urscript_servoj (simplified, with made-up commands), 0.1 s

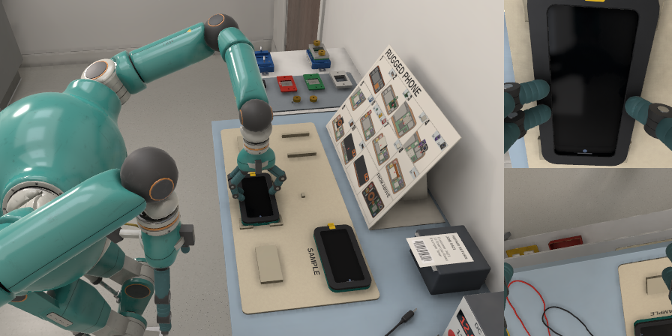R joints 59 124 -3 116 -50 101 127, 343 -358 210, 0 0 -100, 0 100 0, 126, tips 0 -75 146, 12 74 147, -12 74 147. L joints 133 48 -94 102 -72 76 86, 476 29 31, 1 -1 -100, 99 14 0, 61, tips 0 40 139, 12 -39 140, -12 -39 140. Torso joints 374. Base. Camera 482 -786 834, -2 75 -66, 100 1 -1
right: servoj([1.0302, 2.1612, -0.0565, 2.0293, -0.8651, 1.7574, 2.2167])
right: rq_move(0)
right: set_thumb([0.000, -0.075, 0.146])
right: set_index([0.012, 0.074, 0.147])
right: set_middle([-0.012, 0.074, 0.147])
left: servoj([2.3164, 0.8444, -1.6402, 1.7733, -1.2628, 1.3273, 1.4972])
left: rq_move(131)
left: set_thumb([0.000, 0.040, 0.139])
left: set_index([0.012, -0.039, 0.140])
left: set_middle([-0.012, -0.039, 0.140])
set_torso([0.374])
set_base([0.000, 0.000, 0.0000])

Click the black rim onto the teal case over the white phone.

right: servoj([1.0182, 2.1604, -0.0480, 2.0252, -0.8664, 1.7567, 2.2148])
left: servoj([2.3007, 0.8369, -1.6488, 1.7723, -1.2781, 1.3131, 1.4998])
